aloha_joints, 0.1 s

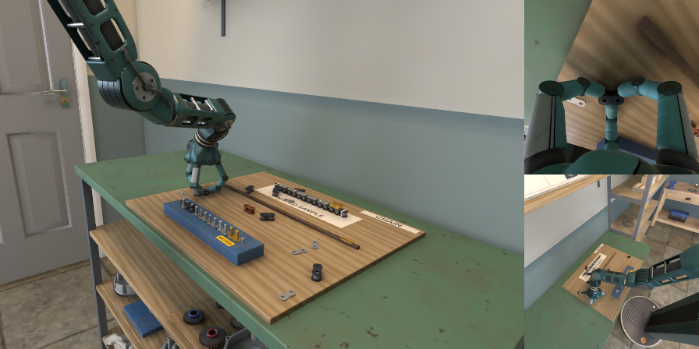R joints -17 22 58 41 -77 90, 467 188 12, 0 0 -100, 14 -99 0, 23, tips 0 -20 136, 17 10 136, -17 10 136. Torso joints 809. Base. Camera -4 -648 368, 60 74 -30, 78 -62 3
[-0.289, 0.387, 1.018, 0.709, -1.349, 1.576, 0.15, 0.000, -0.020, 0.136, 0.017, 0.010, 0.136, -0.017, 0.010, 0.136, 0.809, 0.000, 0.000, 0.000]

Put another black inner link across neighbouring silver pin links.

[-0.289, 0.386, 1.019, 0.709, -1.350, 1.576, 0.05, 0.000, -0.019, 0.135, 0.014, 0.008, 0.135, -0.013, 0.008, 0.134, 0.809, 0.000, 0.000, 0.000]
